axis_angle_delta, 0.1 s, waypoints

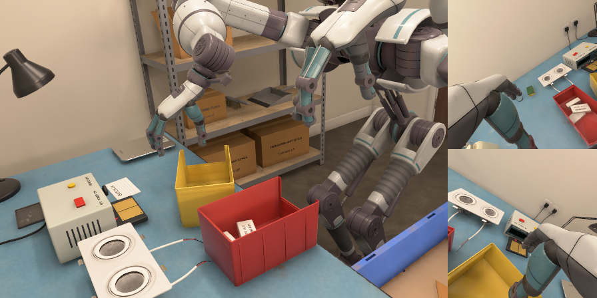R 774 3 198, -1 -6 -100, 97 -23 1, 93, tips 21 1 153, 30 115 155, 6 114 154. L 681 462 405, 0 0 -100, -100 0 0, 119, tips 22 14 152, 30 -130 154, 6 -130 154. Camera 1117 874 604, -43 -80 -42, -85 51 -9

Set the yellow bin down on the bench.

right position: -3.1 0.2 4.8; rotation: 0.01 0.89 0.46 0.3; gripper: 11.8; thumb: 0.0 -1.4 -0.1; index: 0.0 1.2 0.0; middle: 0.0 1.4 0.0
left position: -0.1 0.0 0.0; rotation: 0.72 -0.67 0.19 0.1
